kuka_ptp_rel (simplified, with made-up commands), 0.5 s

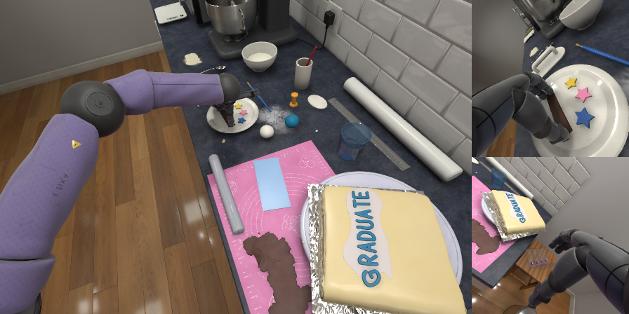R joints 125 12 -83 112 83 -98 99, 414 11 226, 0 0 -100, 100 0 0, 83, tips 17 -11 104, 26 92 107, 7 92 107. L joints -50 128 12 60 94 -61 100, 508 702 21, 0 2 -100, 11 -99 -2, 67, tips 16 1 106, 26 -81 107, 7 -81 107. Torso joints 294. Camera 411 131 566, 11 59 -80, 94 -32 -11

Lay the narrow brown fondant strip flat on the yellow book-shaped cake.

L: GRIP(47.3)
L: SET_thumb({thumb_x 0.6, thumb_y -11.5, thumb_z -0.2})
L: SET_index({index_x 0.0, index_y 9.5, index_z -0.2})
L: SET_middle({middle_x 0.0, middle_y 8.6, middle_z -0.1})
